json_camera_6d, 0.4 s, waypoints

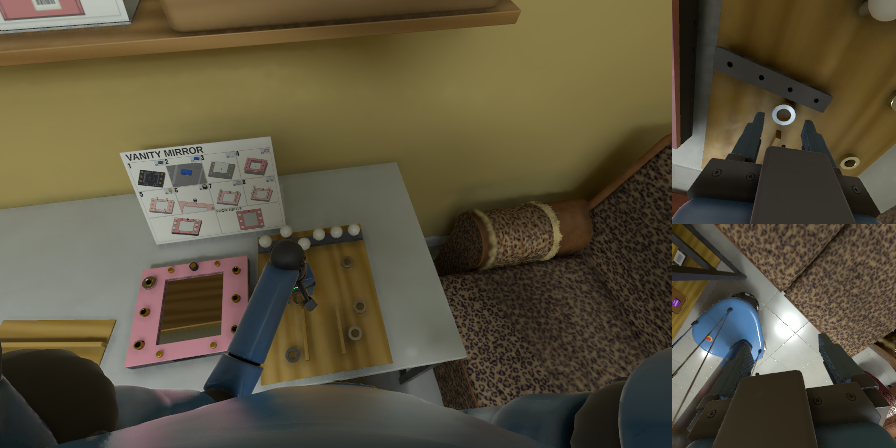R 511 493 595, 0 54 84, 90 37 -24, 94. L -105 194 864, 0 55 84, 93 -30 20, 54. Base. Camera 884, 0 -54 -84
{"right": {"position": [0.511, 0.493, 0.595], "rotation": [0.442, -0.752, 0.489, 0.897, 0.372, -0.239], "gripper": 0.094}, "left": {"position": [-0.105, 0.194, 0.864], "rotation": [-0.360, -0.782, 0.509, 0.933, -0.302, 0.195], "gripper": 0.054}, "base": [0.000, 0.000, 0.000]}

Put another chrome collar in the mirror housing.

{"right": {"position": [0.511, 0.494, 0.595], "rotation": [0.442, -0.752, 0.489, 0.897, 0.372, -0.239], "gripper": 0.094}, "left": {"position": [-0.105, 0.212, 0.892], "rotation": [-0.360, -0.782, 0.509, 0.933, -0.302, 0.195], "gripper": 0.054}, "base": [0.000, 0.000, 0.000]}
